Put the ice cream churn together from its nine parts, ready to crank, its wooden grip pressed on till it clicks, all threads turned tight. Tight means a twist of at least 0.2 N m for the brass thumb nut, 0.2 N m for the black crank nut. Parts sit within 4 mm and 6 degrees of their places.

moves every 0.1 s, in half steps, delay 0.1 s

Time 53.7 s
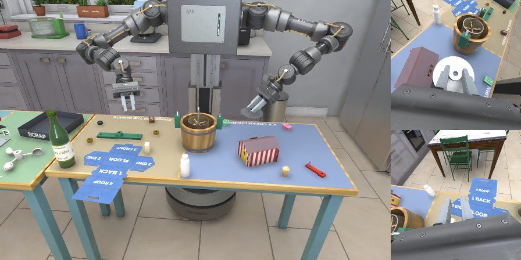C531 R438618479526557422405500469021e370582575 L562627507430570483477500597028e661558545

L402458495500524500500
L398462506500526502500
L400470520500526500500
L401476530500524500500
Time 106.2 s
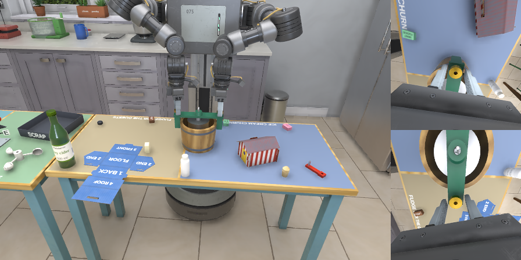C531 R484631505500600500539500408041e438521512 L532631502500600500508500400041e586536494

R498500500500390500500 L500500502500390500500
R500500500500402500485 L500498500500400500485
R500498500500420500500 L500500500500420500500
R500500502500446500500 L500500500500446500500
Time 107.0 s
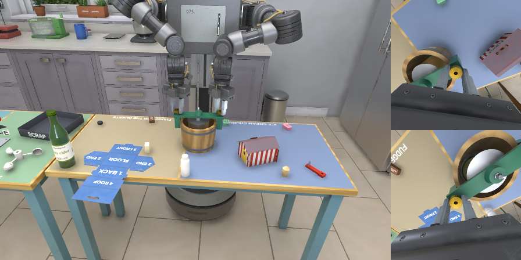C531 R484631505500600500583500445028e439519513 L532631503500600500561500421028e586538494

R500500500500604500500e488516498 L500500500500604500500
R500500500500614500500 L500500500500612500500
R500500500500620500500 L500500500500618500500
R500500500500620500500 L500500500500620500500
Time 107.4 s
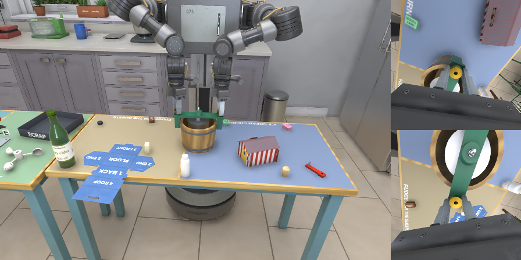C531 R484631505500600500522500403028e437522512 L532631503500600500491500400028e585535494

R500500500500620500500e488518498 L500500500500622500500e492482503
R500500500500618500500 L500500500500620500500
R500500500500620500500 L500500500500620500500
R500500500500620500500 L500500502500620500500
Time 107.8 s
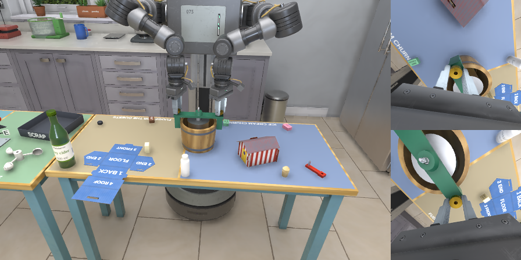C531 R484631505500600500443500418028e434527512 L532631502500600500420500440028e584532495

R500500500500620500500e492518499 L500500502500620500500e490480502
R500500500500620500500 L500500502500620500500
R500500500500622500500 L500500502500620500500
R500500500500620500500 L500500502500620500500
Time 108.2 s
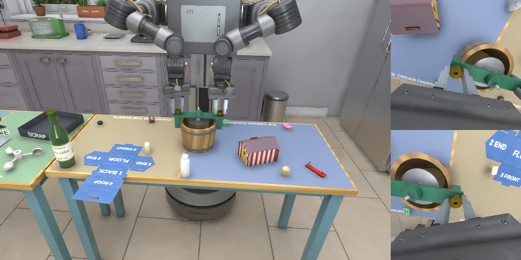C531 R484631505500600500400500497028e432531512 L532631502500600500404500528028e582529495

R500500500500620500500 L500500502500620500500e490482502
R500500500500620500500 L500500502500620500500
R500500500500620500500e498514500 L500500502500620500500
R500500500500620500500 L502500500500620500500
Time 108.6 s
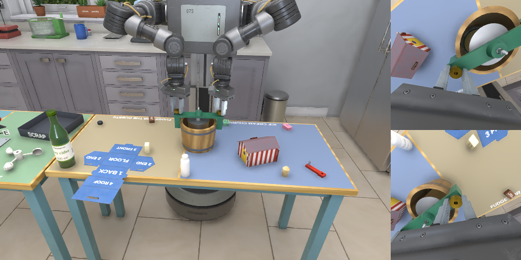C531 R484631505500600500423500564028e430535512 L532631503500600500447500585028e580525495

R500500500500620500500 L502500500500620500500
R500500500500620500500e498514498 L502500500500620498500e483478505
R500500500500620500500e502494500 L502500500500620498500
R500500500500620500500 L502500500500620498500e498500500
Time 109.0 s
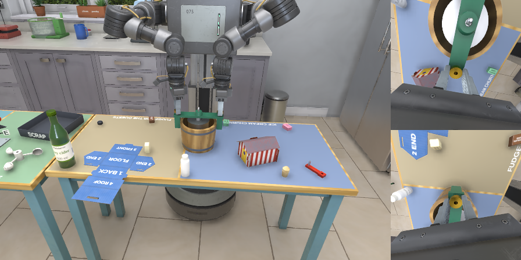C531 R484631505500600500496500600028e429536512 L532631503500600500528500596028e578522496

R500500500500618500500 L502500500500620500500
R500500500502618500500e500494500 L502500500500618500500
R500500500500612500500 L502500500500610500500
R500500502500600500500e502498500 L500500500500600500500
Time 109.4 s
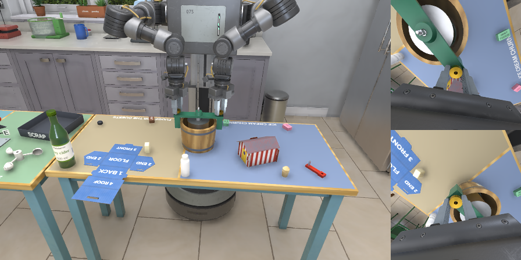C531 R484631505500600500569500572028e430536512 L532631503500600500588500547028e578521496

R500500502500578500500 L500500500500580500500
R500500502500556500500 L500498500500558498500
R500500502500532500500 L500498500500530498500
L500498500500512500500
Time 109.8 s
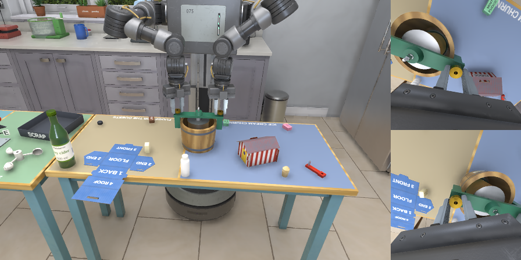C531 R484631505500600500593500537028e429538512 L532631503500600500600500506028e576520496

hold
hold
hold
R500500502500482500513 L500500500500480500513
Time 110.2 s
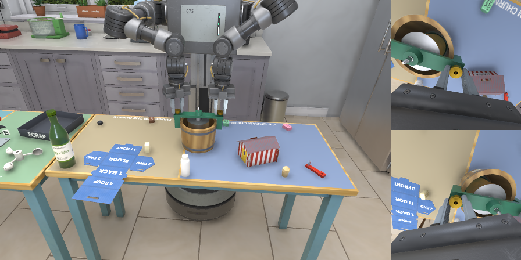C531 R484631505500600500593500537028e429538512 L532631503500600500600500505028e577520496

R500500502500460500500 L500500500500460500500
R500500502500434500500 L500500500500434500500
R500500500500414500500e504480499 L500500502500416500500
R500500500500398500500 L500500502500398500500
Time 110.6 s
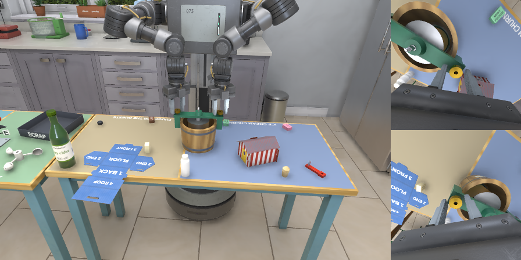C531 R484631506500600500564500577041e430536512 L532631503500600500586500552041e578522496

R500500500500388500500 L500498500500388500500
R500498500500382500500 L500498500500382500500e508510499
R500500500500380500500 L500500500500380500500
R500500500500378500500e514476500 L500500500500378500500
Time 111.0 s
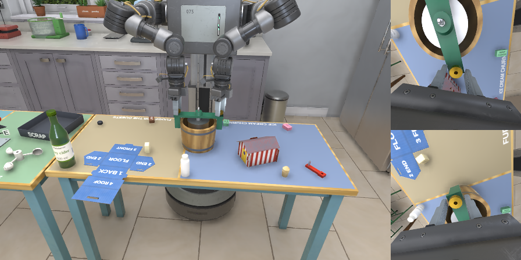C531 R484631505500600500499500600041e431533512 L532631503500600500531500595041e580525495

R500500500500380500500 L500500500500380500500
R500498500500380502500 L500500500500380500500
R500500500500380500500 L502502502500380498500
R500500500500380500500e512476502 L500500500500380498500e504512497
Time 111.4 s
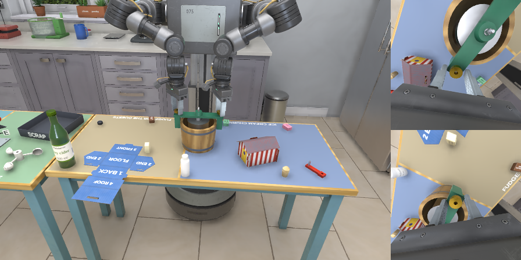C531 R484631505500600500426500567041e433528512 L532631502500600500451500587041e582529495

R498500500500380500500 L498500500500380500500
R500498500500380500500 L500500502498380500500
R502498502500380500500 L500500502498380500500
R500500500500380500500e514476502 L500500500500380500500e504512499
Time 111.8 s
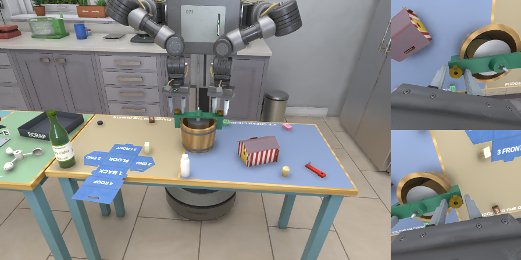C531 R484631506500600500400500490041e436524512 L532631503500600500403500523041e584532495

R500500500500380498500 L500500500500380500500
R500500500500380500500 L500500500500380500500
R500500500500380500500e500498500 L500500500500380500500
R500500500500382500500 L500500500500382500500
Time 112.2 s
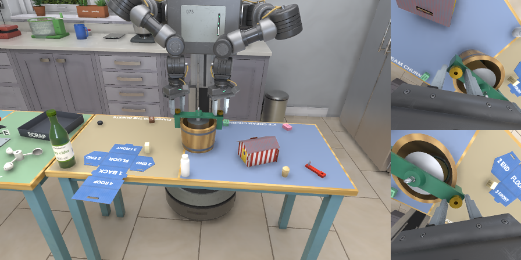C531 R484631505500600500441500420041e438521512 L532631502500600500418500443041e585535494

R500500500500382500500 L500500502500382500500e504510499
R500498500500380500500e500498500 L500498500500380500500
R500498502500380500500 L500498500500380500500e498496500
R500500500500380500500e498500500 L500500500500380500500e496490501
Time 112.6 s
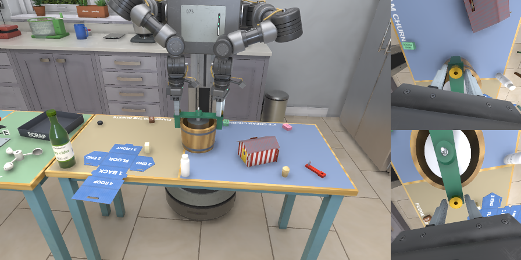C531 R484631505500600500519500402041e438520512 L532631502500600500487500401041e586536494

R500500500500382500500e494508499 L498500502500382500500
R500500500500388500500 L500500502500388500500
R500500500500402500486 L500500500500402500485
R500500500500422500500 L500500500500422500500
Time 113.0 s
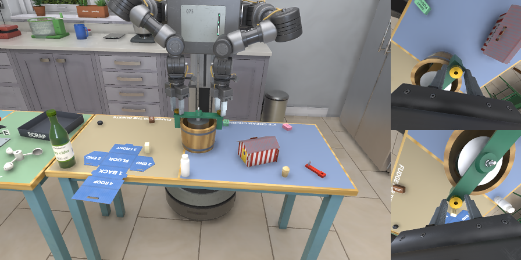C531 R484631505500600500581500442041e438520512 L532631503500600500559500419041e586537494

R500500500500446500500 L500500500500446500500
R500500500500486500500 L500500500500486500500
R500500500500526500500 L500500500500526500500e498492500
R500500500500562500500 L500500500500562500500
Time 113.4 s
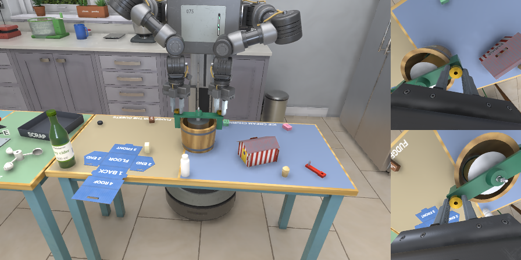C531 R484631505500600500589500454029e439520512 L532631503500600500570500428029e586538494

R500500500500584500500 L500500500500584500500
R500500500500604500500e490514498 L500500500500604500500e494486503
R500500500500614500500 L500500500500614500500
R500500500500618500500 L500500500500618500500
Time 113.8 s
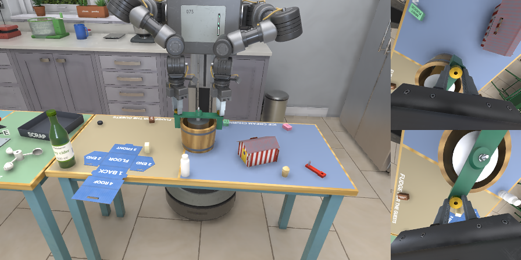C531 R484631505500600500542500409029e437523512 L532631503500600500510500401029e585535494

R500500500500620500500 L500500500500620500500e492484501
R500500500500620500500 L500500500500620500500
R500500500500620498500e488516500 L500500500500620500500
R500500500500620498500 L500500500500620500500
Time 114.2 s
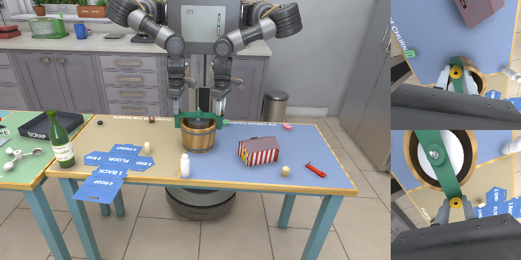C531 R484631505500600500461500408029e434527512 L532631503500600500434500425029e584532495

R500500500500620500500 L500500500500620500500e490482502
R500500500500620500500 L500500500500620500500
R500500500500620500500 L500500500500620500500
R500500502500618500500 L500500500500618500500
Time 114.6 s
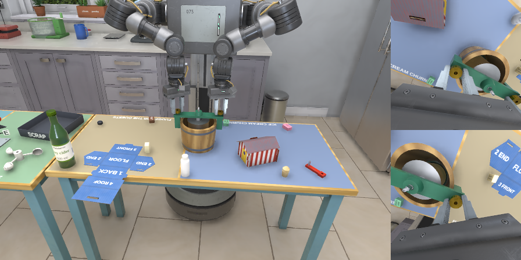C531 R484631505500600500406500467029e431531512 L532631503500600500400500499029e583529495

R500500502500618500500e494518501 L500500500500618500500e488480502
R500500502500618500500 L500500500500618500500
R500500502500620500500 L500500500500620500500
R500500502500620500500 L500500500500620500500
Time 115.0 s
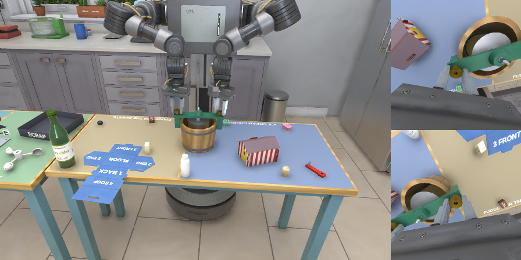C531 R484631505500600500411500546029e430536512 L532631503500600500431500572029e581526495

R500500500500620500500e494516503 L500500500500622500500e490484502
R500500500500622500500e502496500 L500500500500622500500
R500500500500620500500e504490499 L500500500500620500500
R500500500500620500500 L500500500500620500500e500500500
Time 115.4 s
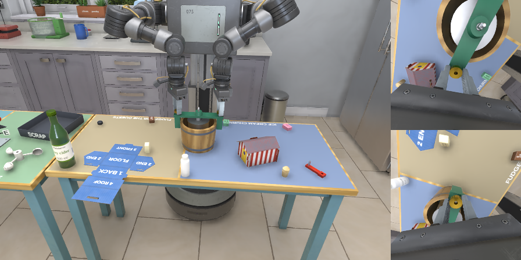C531 R484631505499600500475500597029e430536512 L532631503500600500507500600029e578523496

R500500500500620498500e496498501 L500500500500620500500
R500500500500620498500e496496501 L500500500500620500500
R500500500500620500500 L500500500500618500500
R500500500500612500500 L500500500500610500500
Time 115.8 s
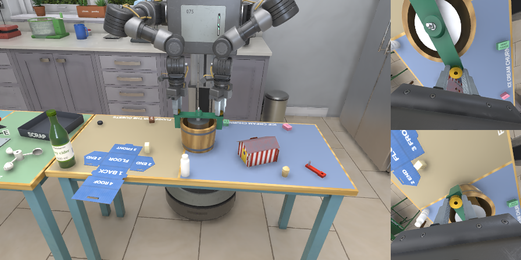C531 R484631505500600500554500584029e429537512 L532631503500600500578500563029e577522496

R500500500500600500500e496512501 L500500500500600500500
R500500500500578500500 L500500500500578500500
R500500500500558500500 L500500500500558500500
R500500500500532500500 L500500500500532500500
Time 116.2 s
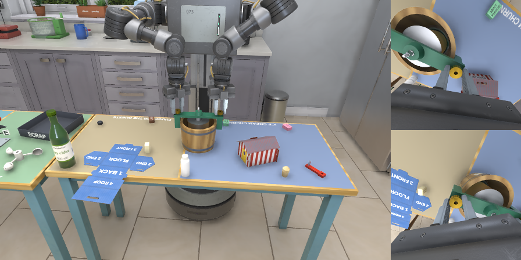C531 R484631505500600500592500539028e429539512 L532631503500600500600500508029e576520496

hold
hold
hold
R500500500500482500513 L500500500500482500513
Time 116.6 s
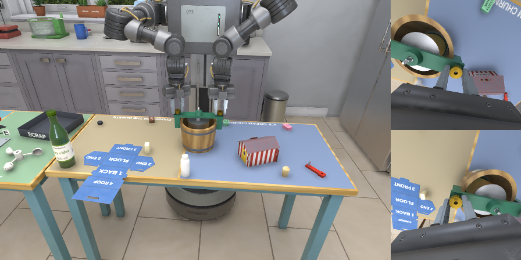C531 R484631505500600500593500537028e429539512 L532631503500600500600500505029e576520496

R500500500500460500500 L500500500500460500500
R500500500500434500500 L500500500500434500500
R500500500500414500500e506480499 L500500500500416500500
R500500500500398500500 L500500500500398500500
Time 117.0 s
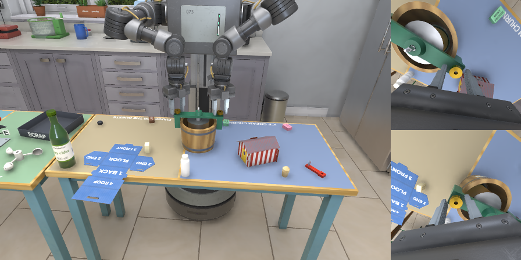C531 R484632505500600500571500571041e429538512 L532631503500600500590500544042e577521496

R500498500500388500500 L500500500500388500500
R500500502502382500500 L500500500500380500500e510514498
R500500500500382500500 L500500500500380500500
R500500500500380500500e512478500 L500500500498382500500
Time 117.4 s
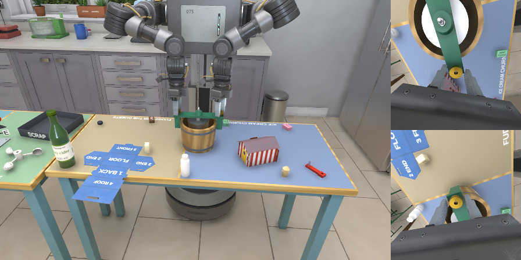C531 R484632505500600500499500600041e430534512 L532632503500600500530500595042e580525496

R500498500500380500500 L500500500498382500500
R500498502500380500500 L500500502500380500500
R500500502500380500500e510478500 L502500502500380500500e508512497
R500500500500380500500 L500500500500380500500
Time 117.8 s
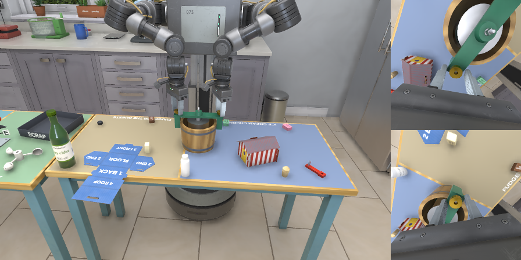C531 R484632506500600500426500567041e433530512 L532632503500600500451500587042e582528495

R500500500500380500500 L500498500500380500500
R500500500500380500500 L498500500500380500500
R500498500500382500500e512476502 L500500500500382500500e506514499
R500500500500382500500 L500500500500380500500
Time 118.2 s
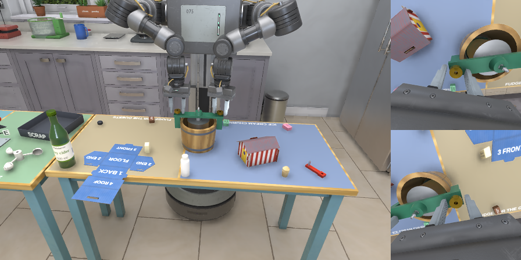C531 R484632505500600500402500480041e435526512 L532631502500600500401500512042e584531495

R500500502500382500500 L502500502500380500500
R500498500500380500500e514478502 L500500502500382500500
R500500500500380500500 L500500500500382498500
R500500500500380500500 L498500500500380500500e500510500
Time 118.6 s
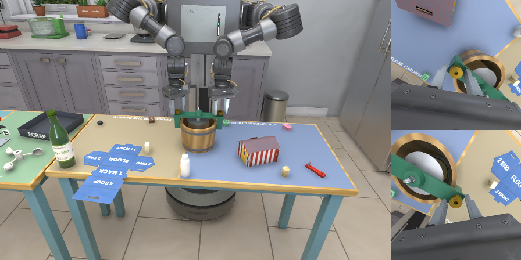C531 R484631505500600500440500420041e438521512 L532631503500600500417500444042e585535494

R500500500500380500500e498500500 L500500500500380500500
R500500500500380500500 L500498500500380500500
R500500500500380500500e498500500 L500500500500380500500
R500500500500380500500e498500500 L500500500500380500500e496496501
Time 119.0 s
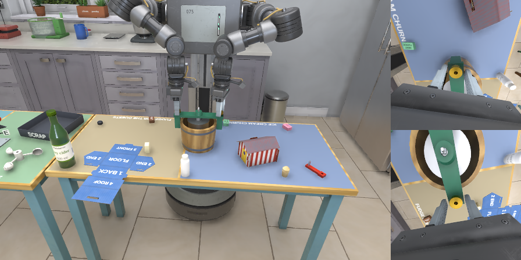C531 R484632505500600500528500404041e438521512 L532632503500600500496500400042e586537494

R500500500502382500500 L500500502500382500500e492490501
R500500500500390500500 L500498500500390500500
R500498500500400500485 L500500502500400500485
R500498502500420500500 L500500500500420500500
